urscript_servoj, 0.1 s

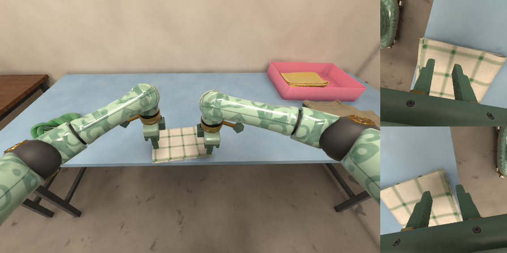R joints 82 19 -87 85 101 -102 7, 530 -70 73, 10 -1 -99, -99 -2 -10, 40. L joints 70 21 -65 78 103 -120 7, 551 132 69, -1 0 -100, 99 13 -1, 30. Torso joints 308. Base. Head 0 45. Camera 159 0 546, 71 0 -71, 0 -100 0
servoj([1.4352, 0.3370, -1.5142, 1.4867, 1.7650, -1.7889, 0.1275]) # right
rq_move(163) # right
servoj([1.2296, 0.3725, -1.1377, 1.3528, 1.7931, -2.0944, 0.1274]) # left
rq_move(186) # left
set_torso([0.308])
set_base([0.000, 0.000, 0.0000])
set_head([-0.0016, 0.7847])

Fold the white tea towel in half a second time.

servoj([1.4342, 0.3241, -1.5093, 1.4543, 1.7735, -1.7897, 0.1027]) # right
servoj([1.2302, 0.3690, -1.1363, 1.3442, 1.7902, -2.0924, 0.1209]) # left
